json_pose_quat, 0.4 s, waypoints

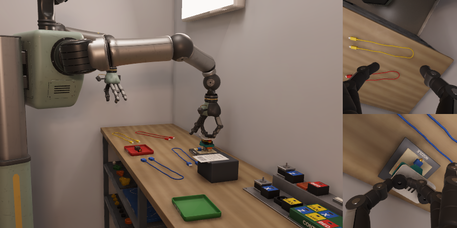R 659 -292 104, 0 0 -100, -28 96 0, 19, tips 0 -20 144, 23 84 143, 0 17 146, -23 87 141. L 501 301 211, 0 0 -100, -1 100 0, 70, tips 0 44 145, 23 -102 129, 0 -43 147, -23 -103 129. Base. Camera -401 -1272 431, 64 75 -16, 76 -64 2
{"right": {"position": [0.659, -0.292, 0.104], "rotation": [0.001, -0.142, 0.990, 0.001], "gripper": 0.019, "thumb": [0.000, -0.020, 0.144], "index": [0.023, 0.084, 0.143], "middle": [0.000, 0.017, 0.146], "ring": [-0.023, 0.087, 0.141]}, "left": {"position": [0.501, 0.301, 0.211], "rotation": [0.000, -0.005, 1.000, -0.001], "gripper": 0.070, "thumb": [0.000, 0.044, 0.145], "index": [0.023, -0.102, 0.129], "middle": [0.000, -0.043, 0.147], "ring": [-0.023, -0.103, 0.129]}, "base": [0.000, 0.000, 0.000]}

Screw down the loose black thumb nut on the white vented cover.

{"right": {"position": [0.658, -0.293, 0.110], "gripper": 0.022, "thumb": [0.000, -0.022, 0.144], "index": [0.023, 0.084, 0.144], "middle": [0.000, 0.018, 0.146]}, "left": {"index": [0.023, -0.103, 0.129]}}
